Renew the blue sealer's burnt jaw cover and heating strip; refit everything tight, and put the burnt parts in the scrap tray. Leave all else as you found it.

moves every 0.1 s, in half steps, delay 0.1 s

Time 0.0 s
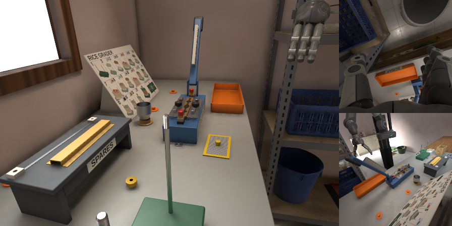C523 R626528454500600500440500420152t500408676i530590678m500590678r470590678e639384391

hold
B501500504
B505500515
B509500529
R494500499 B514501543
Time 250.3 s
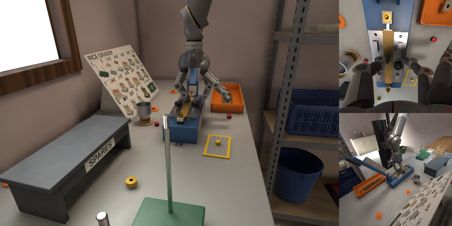C523 R517564437500600499597500477025t500475675i530622659m500523678r470624657e537439358

R506498460
R493500452m500502501
R474502444
R467504436
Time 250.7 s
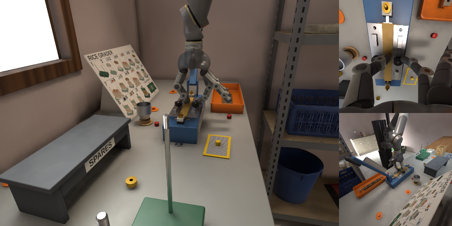C523 R518563431500600500597500478033t500474676i530622659m500531679r470624657e538437352

R508506449
R560502477500502500500m500493498
R553498512m500498499
R513500536
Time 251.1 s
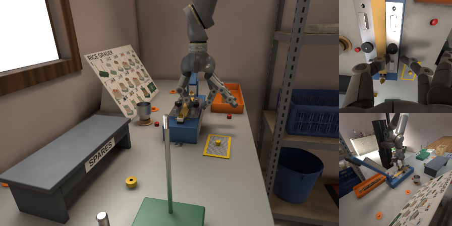C523 R524563425499600500597501477026t500474676i530622659m500523678r470624657e541433349

R499502546
R511502550
R531502551
R530504543t500505500
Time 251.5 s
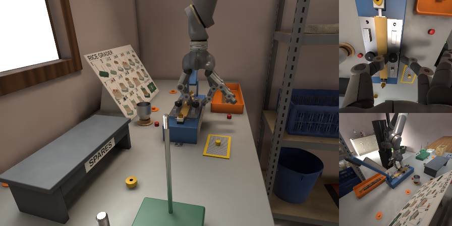C523 R524563434499600500597501478030t500469676i530622659m500523678r470624657e540435356

R483502532t500507499
R435500518
R449502490t500501500
R491500466
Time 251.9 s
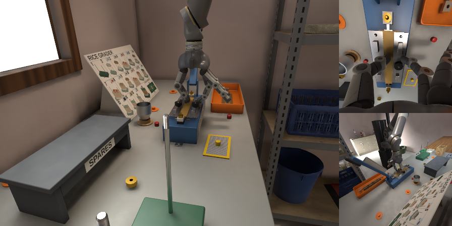C523 R517563437500600500597500477023t500476675i530622659m500523678r470624657e537439357

R510498471t500498500
hold
R495502479t500499500m500507502
Rm500508502
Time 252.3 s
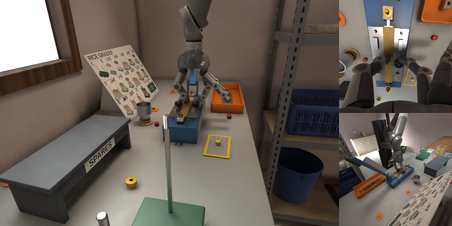C523 R519563436500600501598500478020t500475675i530622659m500518677r470624657e538438356

R495500479t500496500m500512502
R495496479t500494500m500517502
R497492479t500494500m500518502
R498478488m500512501
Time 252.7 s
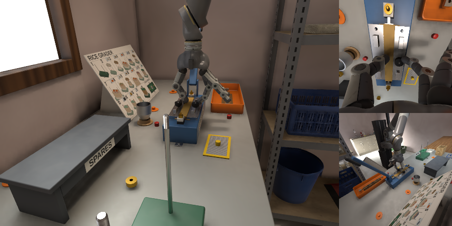C523 R518563434500600500598500478036t500471676i530622659m500530678r470624657e538438355

R504468501m500505500
R521468505m500496499
R541474508502502498500m500493499
R567482514504500499500e528468504
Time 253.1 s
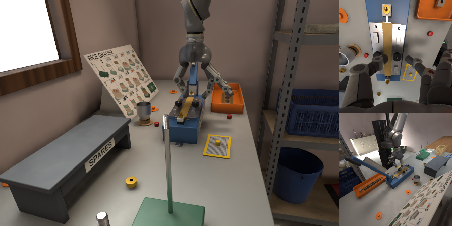C523 R523556434500600501597500477042t500468676i530622659m500534678r470624657e541433353

R586490517506500499500m500496500e534466513
R598500519506500499500
R597512517506500499500
R588534517505500497500
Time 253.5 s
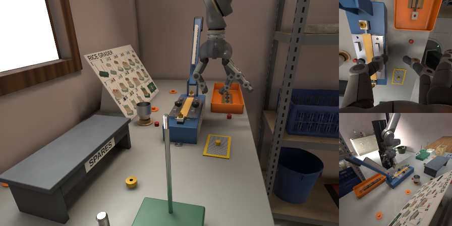C523 R543556438500600505597501477038t500468676i530622659m500530678r470624657e549426357

R577556516505500497500
R551572510507500497500
R528576504506500499500
R512560500504500499500
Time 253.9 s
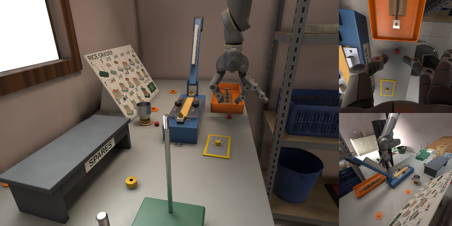C523 R555570441502600509597500478038t500468676i530622659m500530678r470624657e548431366

R504540501
R500518498
hold
R498500500
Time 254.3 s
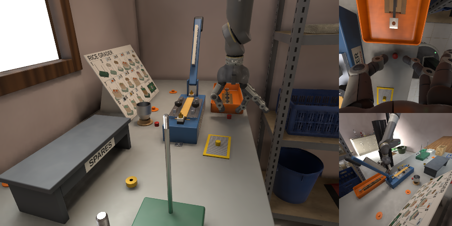C523 R556576441502599510597500478038t500468676i530622659m500530678r470624657e546433369

hold
hold
hold
R500514498t500504500i500502498m500496500
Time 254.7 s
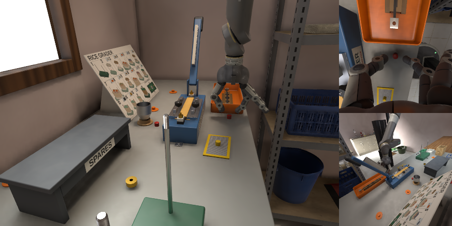C523 R556576441502599510597500477038t500468676i530622659m500530678r470624657e546433369

R499528496t500512500m500488500
R500528498m500488500
R500520500t500511500m500489500
Rt500503499i500502498m500495498r500499501
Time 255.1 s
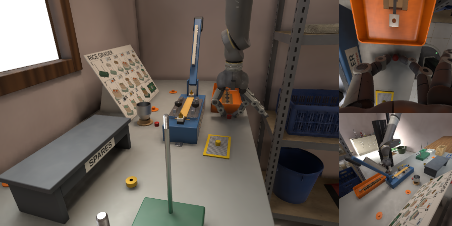C523 R556582441502599510597500477016t500479676i530621660m500518678r470624657e545436372

R500502500t500500501i500503497m500499500r500501500
Rt500502499i500503497m500495498r500499501
Rt500505498i500500499m500491497r500495504
Rt500507497i500496503m500488495r500491507
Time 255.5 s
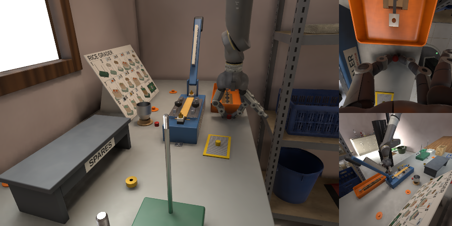C523 R556582441502599510597500477014t500480676i530620661m500517678r470622660e545436372

Ri500493505m500489496r500491507
Rt500507498i500494504r500494504
Ri500497502r500497502
R500498500i500500499
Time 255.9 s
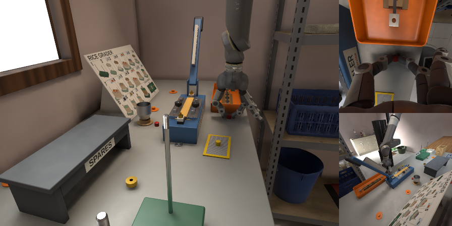C523 R556582441502599510597500477013t500480675i530606671m500516677r470607671e545436372

R500486500i500502499r500502499
R500468500
R498442502502496500500
R493424503504492499500
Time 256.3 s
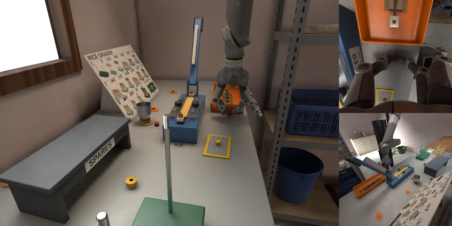C523 R556574441502599511598500479013t500480675i530607671m500516677r470608670e547432368

R483412508504490499500
R471410516504488499500
R455420528504486499500
R440436535504486499500
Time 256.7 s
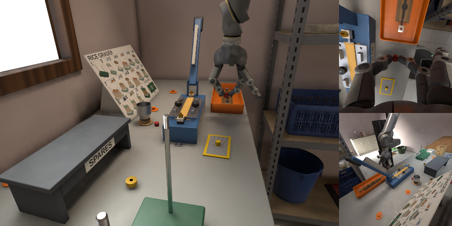C523 R551557443501599514599501486013t500480675i530608671m500516677r470608670e550425359

R427460544504488499500
R418482550506488499500
R415496552506486499500
R418504548506488501500
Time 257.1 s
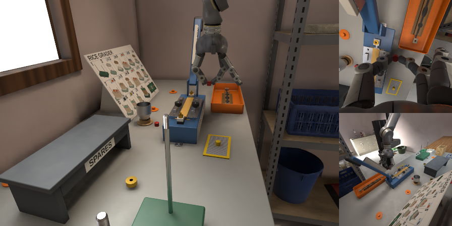C523 R532550455501598518600499498013t500480675i530608671m500516677r470608670e545430359

R431510540504490501500
R449516531504494501500
R471522516502496502500
R491524505
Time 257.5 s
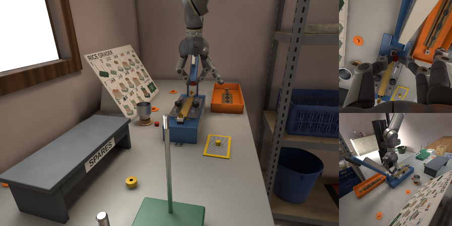C523 R520553461500598520600499503013t500480675i530608671m500516677r470608670e540438363

R500514502502500502500
hold
hold
hold
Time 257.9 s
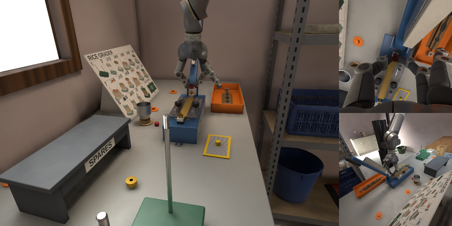C523 R520555462499598521600500503013t500480675i530608671m500516677r470608670e540439364

hold
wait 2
R502502502492500501500
R501504504485500504500
R501504504490500502500
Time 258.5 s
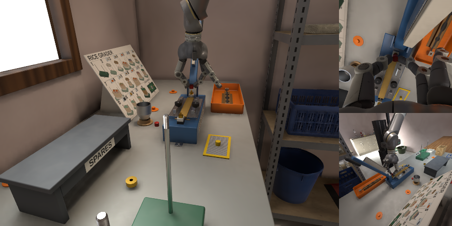C523 R520555462499599517600501503013t500480675i530608671m500516677r470608670e541439367

hold
R498506498498500500500
R500514500
R502516502
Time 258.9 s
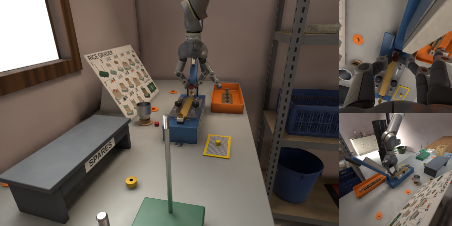C523 R520557462498599513600501503013t500480675i530608671m500516677r470608670e540440369

R500512500
hold
hold
hold
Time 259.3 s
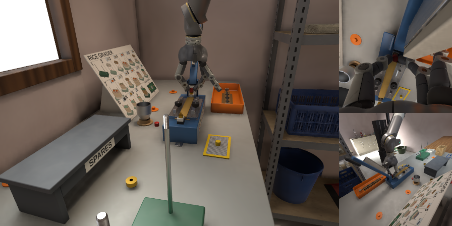C523 R520559462498599513600502503013t500480675i530608671m500516677r470608670e540441370

hold
hold
R500500498508500499500t500504499m500495499
R500500498516500498500t500501500m500499500
R500498498512500498500t500498500m500501500
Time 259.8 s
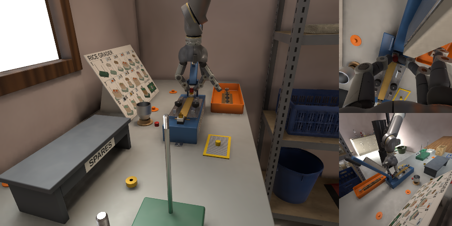C523 R520559462499598519600501503014t500480676i530608671m500517678r470608670e539440366

R500496498t500497500m500502500
R500492502t500496500m500504500
R500488500
R498482498i500506496r500505496
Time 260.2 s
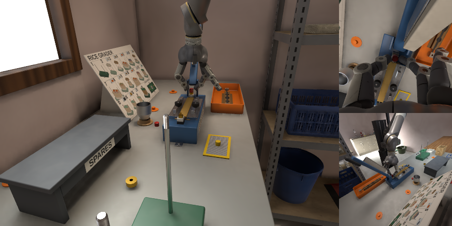C523 R520557462499598521600500503021t500476676i530608671m500521678r470608670e539440364

R496482499t500498500i500507495m500502500r500508494
R496488499m500502500r500509493
Ri500511491r500511491
Rr500509493
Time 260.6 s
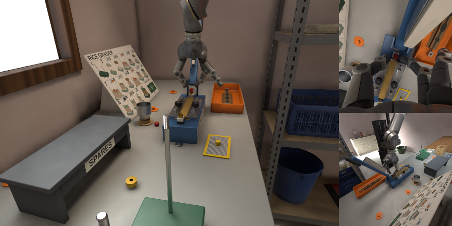C523 R519555462499598521600500503025t500475676i530614666m500523678r470618663e540439363

Ri500509493r500507494
Rt500504500i500508493m500496500
Rt500505500m500495500
R500498500t500505500m500495500
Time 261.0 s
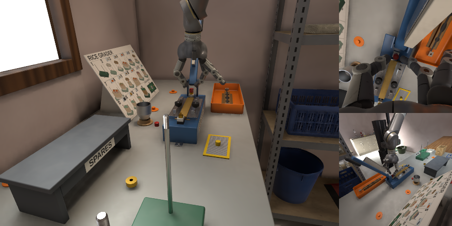C523 R519555462499598521600500503020t500477676i530623658m500521678r470624657e540439364

Rt500505500m500495500
R500502500t500505500m500495500
R500504500t500505500m500495500
R500506500t500505500m500495500
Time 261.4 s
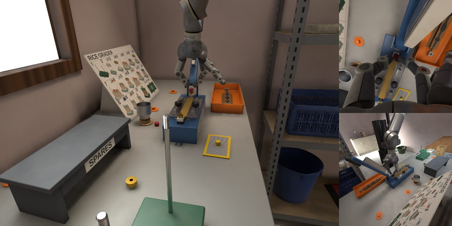C523 R519555462499598521600500503009t500482676i530625657m500515678r470625657e540439364

R500508500t500505500m500495500
R500512500t500505500m500495500
R500514500t500505500m500498500
R500514500t500502500
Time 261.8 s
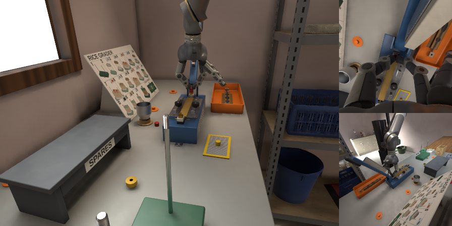C523 R520557462499598521600500503000t500488676i530625657m500511678r470625657e539440364

R498518498t500511495i500497503m500481491r500497503
R498520498t500507497i500495504m500486495r500494505
R498520498t500503498m500491497r500495504
R496522497r500498502
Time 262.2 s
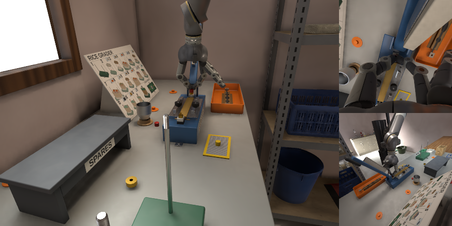C523 R520557462499598521600500503000t500489675i530621660m500511678r470621661e539440364

Ri500497502r500498502
hold
Rt500504499r500500499
hold
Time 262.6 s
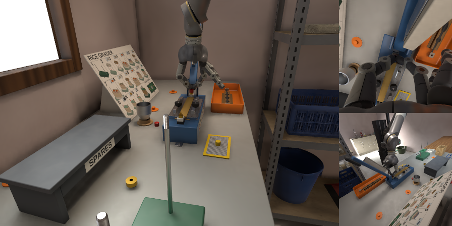C523 R520558462499598522600500503000t500488675i530618662m500511677r470618663e539440365

R496518497m500492498r500503497
R496500497t500497500i500502499m500499499r500503497
R494482497t500484501i500505496m500514501r500507494
R487472490t500476501i500506495m500523501r500508493
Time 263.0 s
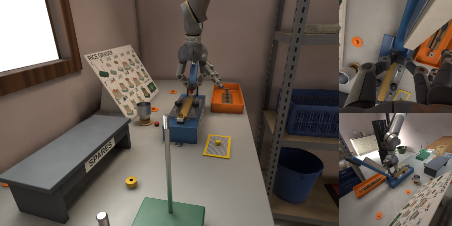C523 R520556462499598521600500503005t500485675i530620661m500513677r470616665e539439364

R479468481t500478501i500505496m500523501
R461478464m500514500r500507494
R443486451r500503497
R447494451500496500500r500505496
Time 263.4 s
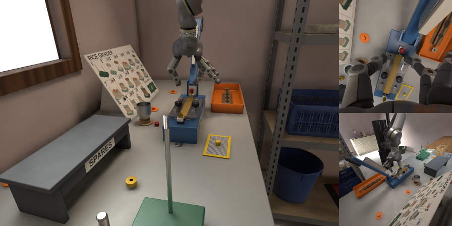C523 R513551456499598521600500503047t500464676i530625657m500534678r470621660e539438359

R461498462498490500500r500504496
R472500473496482499500r500505496
R475500480496474499500r500505496
R477500480496470499500
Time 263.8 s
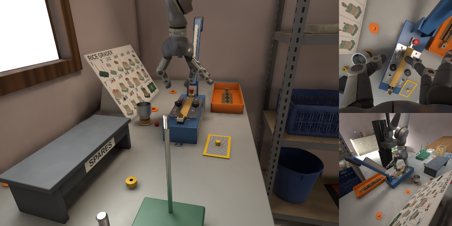C523 R504551447497598519599500516049t500463676i530625657m500535678r470624658e539436354

R479500481494468499500r500501499
R479500481494466499500r500501499
R477500480494464499500
R477502478494464497500
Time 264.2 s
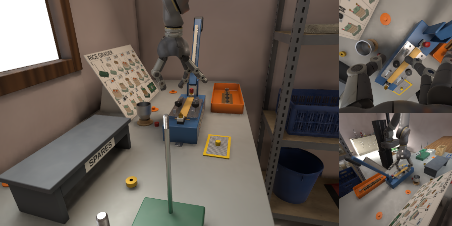C523 R499551443494599514591500542049t500463676i530625657m500535678r470624658e541434356

R477502478494466497500
R477504480494466497500
R477504480494466497500
R477508480494466497500
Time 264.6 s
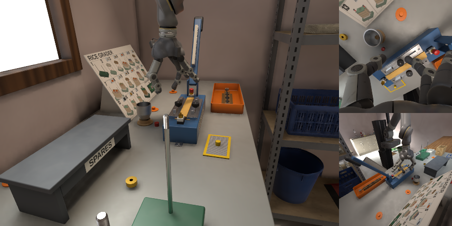C523 R493552438494599508577500564049t500463676i530625657m500535678r470624658e542434359

R477508480496466497500
R479510481497466495500
R478512483497466495500
R480516483497466495500
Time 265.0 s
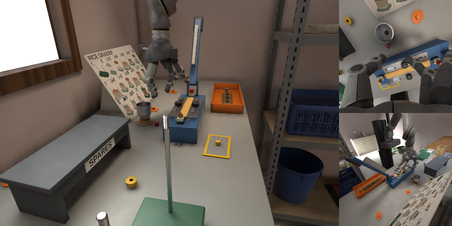C523 R488554434495600504557500582049t500463676i530625657m500535678r470624658e541436361

R482520483497466495500
R484522485497466495500
R485524490497468495500
R491528493498472498500
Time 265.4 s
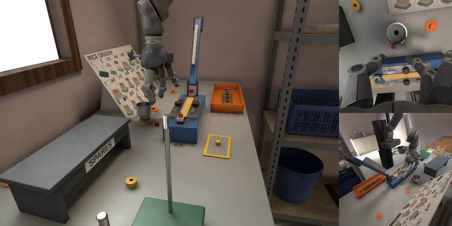C523 R485559431499600500533500594049t500463676i530625657m500535678r470624658e539439364

R493530493498478498500
R497528495500488498500
R498526500
R500514500
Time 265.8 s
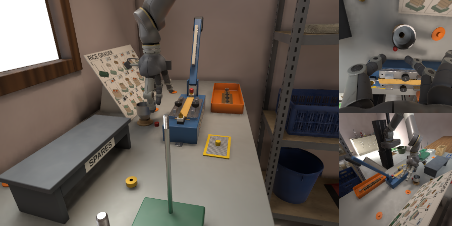C523 R484565430500600500523500597049t500463676i530625657m500535678r470624658e537443366

hold
hold
hold
hold
R500522500t500509500m500491500r500501499
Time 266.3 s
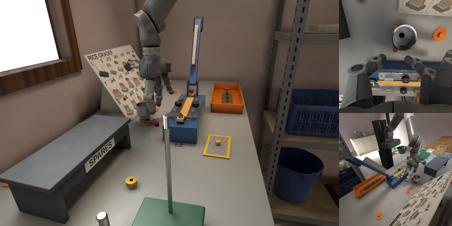C523 R484566430500600500523500597049t500463676i530625657m500535678r470624658e537443366

R500546500t500513500m500488500
R500552500t500513500m500488500
R500544500t500513500m500487500
R500538498t500503499m500497499
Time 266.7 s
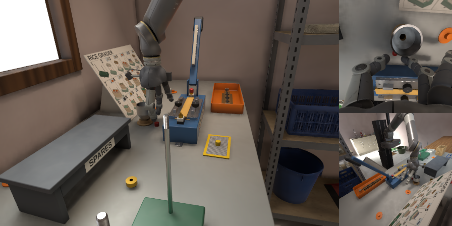C523 R484576430500600500523500597023t500476676i530625657m500522678r470623659e535449368

R500532498t500506498i500498502m500492497r500499500
R500526500t500502500i500500499m500499500r500502498
R500516500t500504499i500499500m500495499r500502498
R500508500t500504499i500497502m500494499r500501499
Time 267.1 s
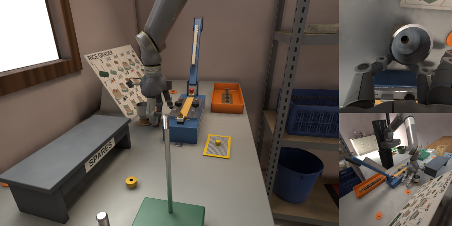C523 R484581429500600500523500597014t500480675i530621660m500518677r470620661e533452369

R502504500t500505499i500496503m500492498r500497502
Rt500505498i500496503m500492497r500495504
Rt500506498i500497502m500491497r500495504
Ri500498502m500490497r500497502
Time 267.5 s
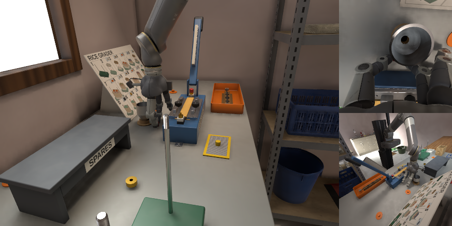C523 R484581429500600500523500597012t500481675i530611668m500516677r470613667e533452369

Rt500506498i500499501r500497502
Ri500499500r500497502
Rm500490496r500496503
R500500500
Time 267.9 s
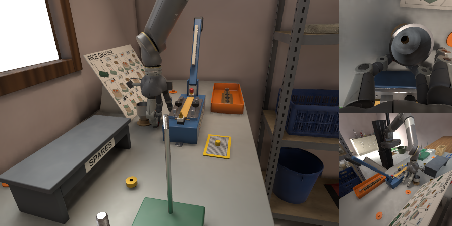C523 R484581429500600500523500597012t500481675i530608670m500516677r470609669e533452369

R502486500i500494503r500498501
R502466498i500492504
R503444496t500507498i500492504r500501499
R503430496i500493504r500498501
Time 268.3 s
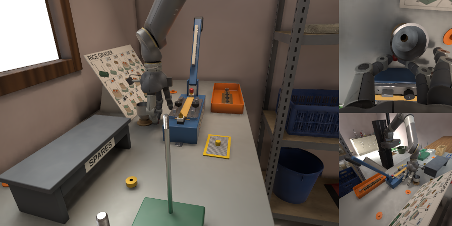C523 R484574429500600500523500597012t500481675i530601673m500516677r470607671e535447367

R505430493i500494503r500496502
R507438491498502500500
R509452491498510500500r500496502
R509464491500520500500r500496502
